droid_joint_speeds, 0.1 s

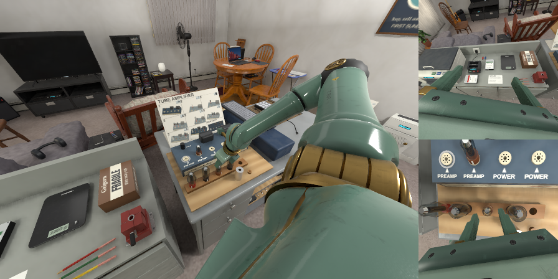R joints -5 104 -26 130 63 -48 80, 356 -424 116, 34 -4 -94, -12 -99 0, 44. L joints 14 82 57 121 -119 115 -42, 372 426 559, 82 -18 -55, -40 -86 -32, 110. Torso joints 321. Base. Head -50 40. Camera 127 -65 607, 49 -59 -64, -77 -64 0

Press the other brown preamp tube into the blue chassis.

[-0.07, -0.17, 0.07, -0.08, -0.03, -0.08, -0.05, 0.60, 0.00, -0.01, 0.01, 0.00, -0.01, 0.02, -0.01, 0.00, 0.000, 0.000, 0.000, 0.00, 0.00, 0.00]
